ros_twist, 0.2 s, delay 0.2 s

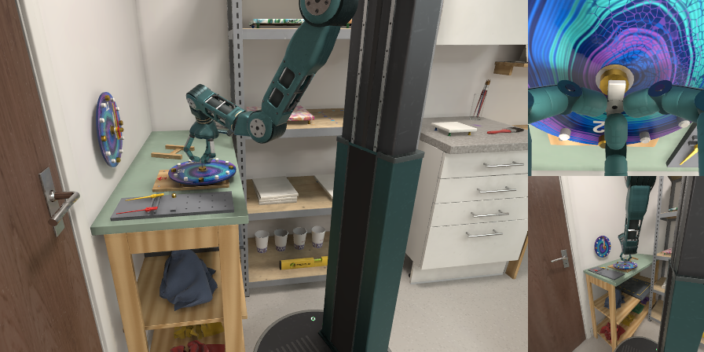R 280 -427 926, 19 0 -98, 66 74 13, 12, tips 0 -17 136, 14 8 136, -9 5 136. Base. Camera 582 684 1330, -41 -83 -38, -89 45 0

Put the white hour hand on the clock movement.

twist: {linear: {x: 0.000, y: 0.000, z: 0.000}, angular: {x: 0.00, y: 0.00, z: 0.00}}
gripper: {position: 0.008}
thumb: {thumb_x: 0.000, thumb_y: 0.000, thumb_z: 0.000}
index: {index_x: 0.000, index_y: 0.000, index_z: 0.000}
middle: {middle_x: 0.000, middle_y: 0.000, middle_z: 0.000}
cmd_vel: {linear: {x: 0.000, y: 0.000}, angular: {z: 0.00}}
